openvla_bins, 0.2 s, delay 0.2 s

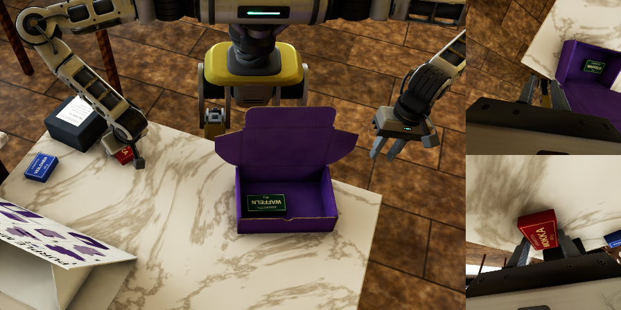R -310 -25 1227, -35 23 91, -74 53 -42, 55. L 341 -2 1019, -19 66 73, -98 -12 -15, 30. Base. Camera 987, 2 -61 -80

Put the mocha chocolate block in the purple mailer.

128 121 119 128 128 128 120 128 128 128 128 128 128 70 128 128 128
